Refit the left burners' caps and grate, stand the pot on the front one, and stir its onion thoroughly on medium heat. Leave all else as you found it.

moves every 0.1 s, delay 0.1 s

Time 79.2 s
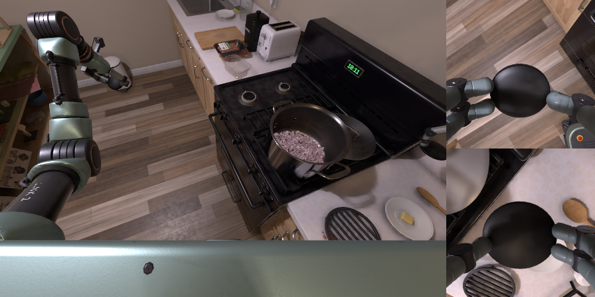C558 R665612321500600499592500461059t500462638i512538640m488538640e633568249 L396600388499591541596512475048t500533632i512467634m488468633e406589297 E500557

R476510508
R481508506501500500500
R488505503
R492503501
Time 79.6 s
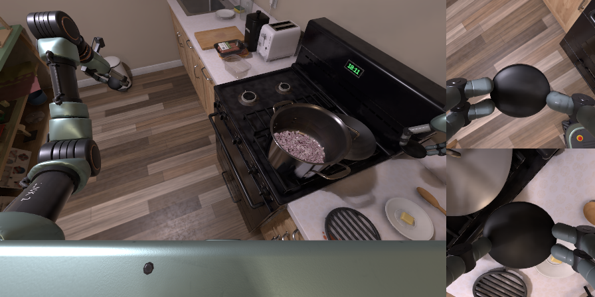C558 R655617325499600499592500461059t500462638i512538640m488538640e631573251 L396600388499591541596512475048t500533632i512467634m488468633e407589297 E500557

hold
hold
hold
B501501500
B504503499
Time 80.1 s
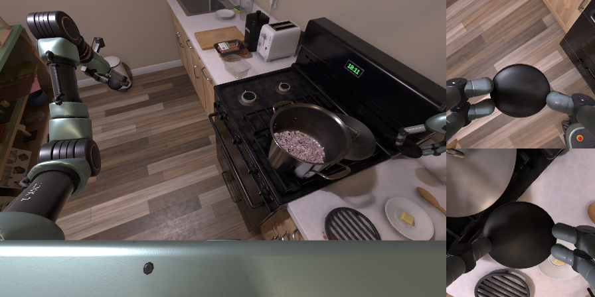C558 R655617325499600499592501461059t500462638i512538640m488538640e631574251 L396600388499591541596512475048t500533632i512467634m488468633e406589297 E500557

B509507497
B514511496
B519516495
R496498501 B524519493
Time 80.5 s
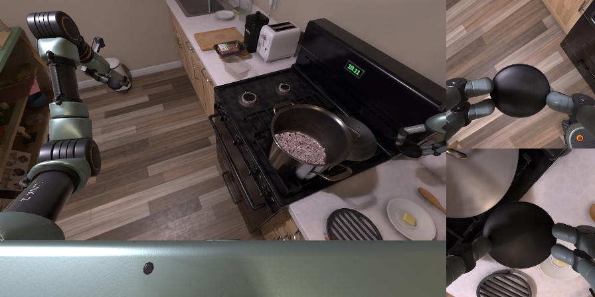C558 R654617326499600500592501461059t500462638i512538640m488538640e630574252 L396599388498591541596513475048t500533632i512467634m488468633e406589298 E500557

B529523491
B532526491
B537530490
B540532488
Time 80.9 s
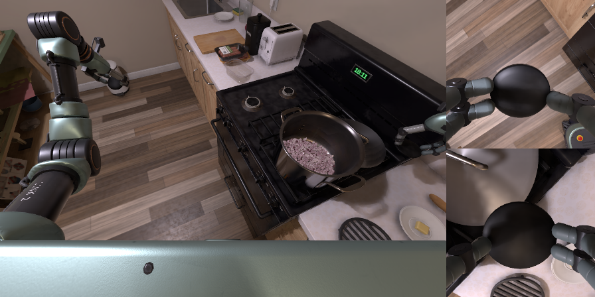C558 R654618326499600500592501461059t500462638i512538640m488538640e630574252 L396600388499591541596513475048t500533632i512467634m488468633e406589298 E500557

B544535487
B548539486
B550540485
B553542484
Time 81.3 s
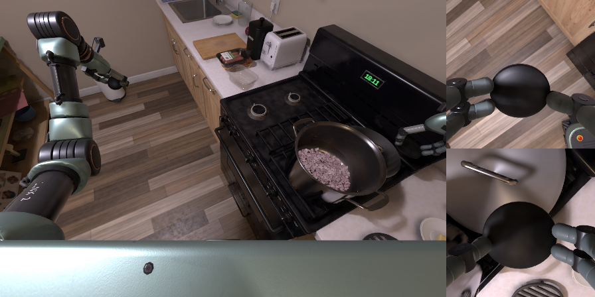C558 R654618326499600500592501461059t500462638i512538640m488538640e628574253 L396600388499591541596513475048t500533632i512467634m488468633e405589301 E500557

B556544484
Lt500479489m500517494 B558546484
B560547483
B560548482
